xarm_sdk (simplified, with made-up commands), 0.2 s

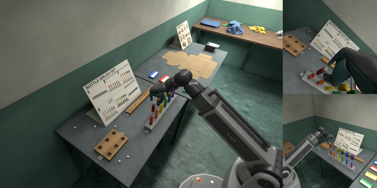R 629 -15 252, 0 0 -100, 100 2 0, 12, tips 15 26 122, 16 71 123, 6 35 86, -9 32 77, -18 32 67. Base. Camera 353 583 874, 39 -64 -66, -82 -57 6
arm.set_servo_cartesian([628.9, -15.5, 251.5, -179.9, 0.0, 91.2])
arm.set_gripper_position(111)
arm.move_thumb(15.3, 26.3, 122.0)
arm.move_index(15.7, 71.4, 122.9)
arm.move_middle(6.3, 35.4, 85.5)
arm.move_ring(-8.6, 31.5, 76.8)
arm.move_little(-17.9, 32.2, 67.1)
base.move(0.0, 0.0, 0.0)

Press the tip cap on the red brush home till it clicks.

arm.set_servo_cartesian([633.3, -17.8, 259.5, -179.9, 0.0, 91.2])
arm.set_gripper_position(107)
arm.move_thumb(15.4, 26.0, 122.0)
arm.move_index(15.2, 69.1, 122.9)
arm.move_middle(5.9, 36.4, 86.7)
arm.move_ring(-8.6, 31.5, 76.9)
arm.move_little(-17.9, 32.0, 70.8)
base.move(-0.1, 0.1, 0.0)
